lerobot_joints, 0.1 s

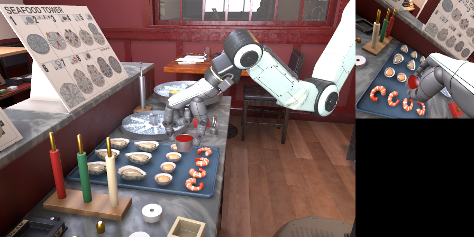R joints -45 30 94 -30 -97 42, 588 384 93, 2 0 -100, 99 -14 2, 27, tips 19 25 149, 19 88 150, 8 54 76, -13 51 67. Torso joints 603. Base. Camera 447 1031 404, 22 -91 -36, -97 -24 0
{"j1.pos": -45.1, "j2.pos": 29.5, "j3.pos": 94.4, "j4.pos": -29.5, "j5.pos": -97.4, "j6.pos": 42.1, "grip.pos": 23, "thumb_x.pos": 19.3, "thumb_y.pos": 25.3, "thumb_z.pos": 148.6, "index_x.pos": 19.2, "index_y.pos": 88.0, "index_z.pos": 149.9, "middle_x.pos": 7.9, "middle_y.pos": 54.4, "middle_z.pos": 75.7, "ring_x.pos": -13.4, "ring_y.pos": 51.4, "ring_z.pos": 66.9, "t1.pos": 602.7, "forward.pos": 0.0, "left.pos": 0.0, "turn_left.pos": 0.0}

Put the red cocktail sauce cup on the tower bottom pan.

{"j1.pos": -38.7, "j2.pos": 26.5, "j3.pos": 101.2, "j4.pos": -25.9, "j5.pos": -97.8, "j6.pos": 34.6, "grip.pos": 10, "thumb_x.pos": 19.6, "thumb_y.pos": 33.3, "thumb_z.pos": 147.4, "index_x.pos": 20.1, "index_y.pos": 79.2, "index_z.pos": 148.7, "middle_x.pos": 8.0, "middle_y.pos": 54.0, "middle_z.pos": 75.9, "ring_x.pos": -13.4, "ring_y.pos": 51.5, "ring_z.pos": 66.8, "t1.pos": 602.7, "forward.pos": 0.0, "left.pos": 0.0, "turn_left.pos": 0.0}
